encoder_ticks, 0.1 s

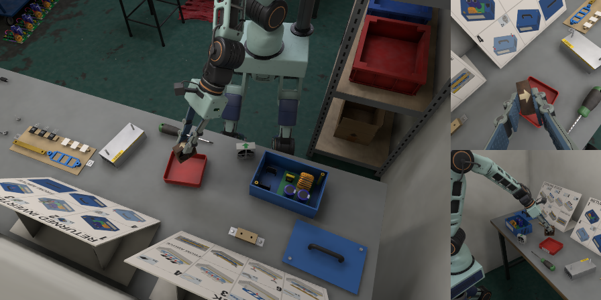R joints 43 14 38 120 -61 32 -96, 530 -170 160, 41 -39 -82, -69 -72 -1, 24. Torso joints 280. Base. Camera 976 63 875, -52 -14 -84, -18 98 -5
2536,2213,2479,3418,1357,2417,961,24,280,0,0,2048

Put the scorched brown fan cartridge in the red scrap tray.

2513,2249,2435,3422,1272,2410,1049,0,280,0,0,2048
